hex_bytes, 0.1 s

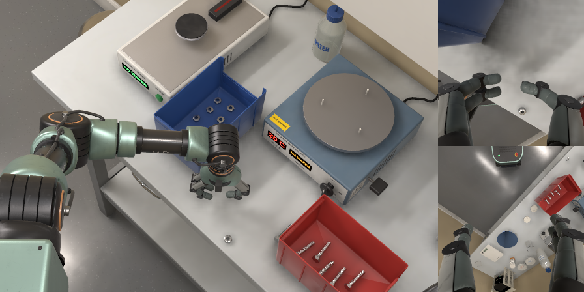R 287 1046 243, 0 100 0, -1 0 100, 126, tips 0 -75 146, 12 74 147, -12 74 147. L 40 1532 737, 0 100 0, 99 0 -14, 29, tips 0 23 129, 12 -22 131, -12 -22 131. Camera 1563, 2 87 49, 100 -3 0

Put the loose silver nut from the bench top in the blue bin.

8008008008008008000008008008008008008008008008007F98027C9800800800C5E800800800800800800800800800
